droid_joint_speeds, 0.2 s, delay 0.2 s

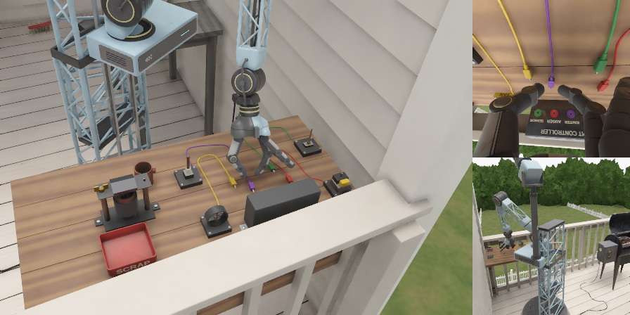R joints -19 43 -29 129 -7 -7 -40, 625 -144 914, 30 -32 -90, 68 73 -4, 25, tips 0 -25 176, 30 123 159, 0 23 178, -30 123 159. Torso joints 604. Camera 1028 -1056 1937, -32 64 -70, 86 51 7

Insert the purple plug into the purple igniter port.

[0.05, 0.10, 0.03, -0.07, 0.01, -0.01, 0.02, 0.83, 0.000, 0.000, 0.000, 0.000, 0.000, 0.000, 0.000, 0.000, 0.000, 0.000, 0.000, 0.000, 0.000]
